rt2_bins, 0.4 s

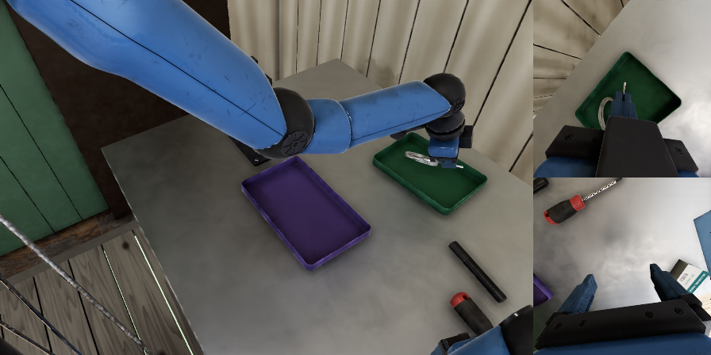R 520 76 981, 4 9 -100, 36 -93 -7, 94. L 604 579 919, 36 25 -90, -19 -92 -33, 3. Base. Camera 321 -77 1521, -12 68 -73, 99 15 -3

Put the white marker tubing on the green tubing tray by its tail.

0 128 128 128 128 128 128 0 125 117 105 128 128 128 247 128 128 128
